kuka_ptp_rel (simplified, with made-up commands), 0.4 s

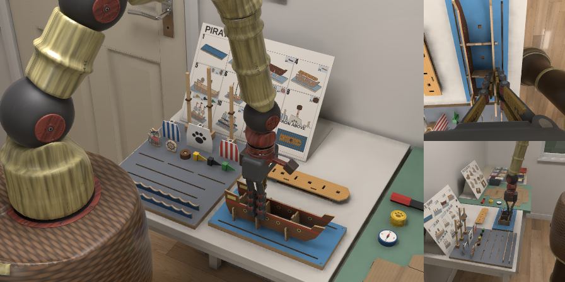R joints 15 35 39 94 -1 13 -116, 501 -130 58, -1 0 -100, -98 -20 1, 3. Torso joints 407. Base. Camera -508 -922 1207, 59 55 -59, 67 -74 -2

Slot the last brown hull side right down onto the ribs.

PTP_REL {A1 -0.05, A2 -0.05, A3 0.03, A4 0.06, A5 -0.37, A6 -0.05, A7 0.41}
GRIP(18.6)
